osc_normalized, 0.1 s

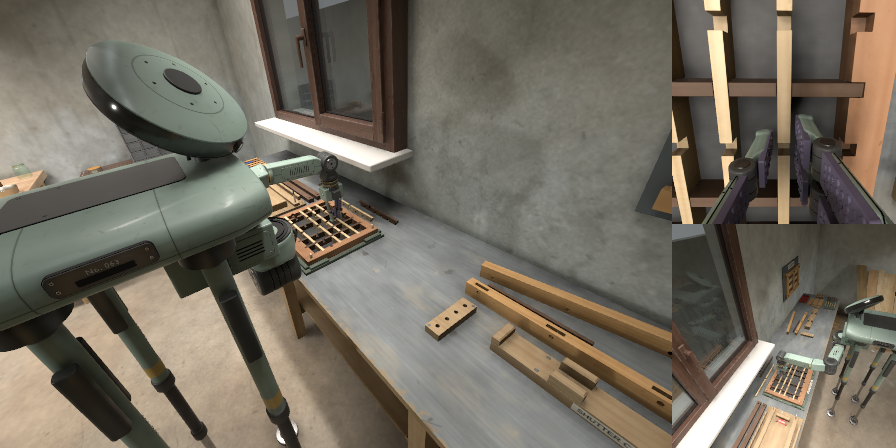R 621 372 33, 1 0 -100, 100 1 1, 18. Base. Camera 89 -610 672, 41 75 -52, 84 -53 -12

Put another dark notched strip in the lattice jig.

[0.000, 0.000, 0.081, 0.000, 0.000, 0.000, 0.69, 0.000, 0.000, 0.000]
